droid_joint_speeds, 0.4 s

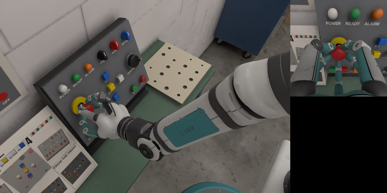R joints -21 24 130 -152 44 -50, 660 139 228, 93 0 -38, -30 -60 -74, 32, tips 0 -24 146, 22 -7 146, 14 19 146, -14 20 146, -24 -8 146. Torso joints 774. Base. Camera 335 341 831, 31 -47 -83, -81 -59 4

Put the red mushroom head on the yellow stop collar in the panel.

[0.02, 0.06, -0.07, -0.02, -0.01, 0.01, 0.89, 0.000, 0.000, 0.000, 0.000, 0.000, 0.000, 0.000, 0.000, 0.000, 0.000, 0.000, 0.000, 0.000, 0.000, 0.000, 0.000, 0.000, 0.000, 0.000]
